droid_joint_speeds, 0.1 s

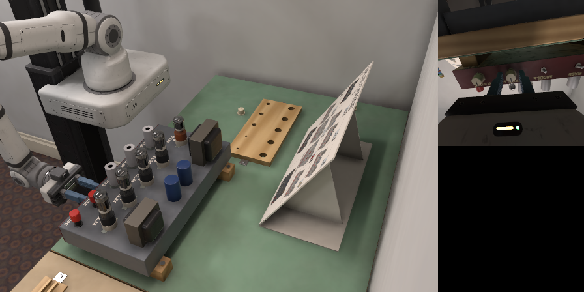R joints 94 66 122 87 90 -5, 259 -370 59, 100 -1 0, 1 100 4, 35. Torso joints 534. Base. Camera 902 -896 795, -36 69 -62, 90 42 -6

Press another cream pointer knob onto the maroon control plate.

[0.00, 0.00, 0.00, 0.00, 0.00, 0.00, 0.67, 0.000, 0.000, 0.000, 0.00]
